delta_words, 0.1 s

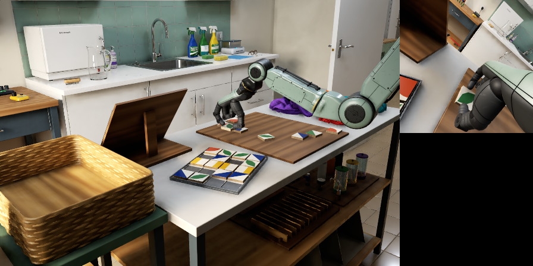R 103 430 1315, 0 100 1, -72 -1 70, 26, tips 22 25 129, 22 86 131, 8 54 76, -13 51 67. Base. Camera 488, -1 32 95, 100 2 0

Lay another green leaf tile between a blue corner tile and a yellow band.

R left 25 near 48 tipnear 1 ccw 3 close 15t500506498i501492498m500500501r500500500 B500500500
